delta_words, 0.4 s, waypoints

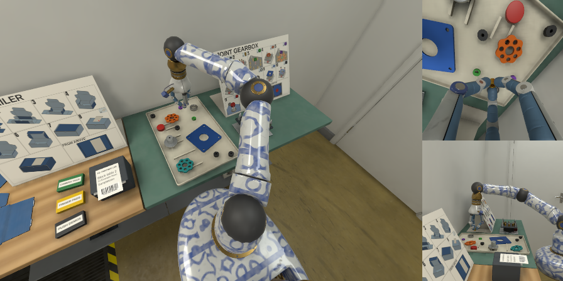R -129 519 607, -2 100 4, -44 -5 90, 8, tips 0 -13 146, 11 6 146, -10 6 146. Base. Camera 612, 0 80 60, 100 0 0

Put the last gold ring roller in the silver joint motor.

R right 141 up 26 near 39 tipnear 1 cw 14 close 8t500503498i496498498m504497498
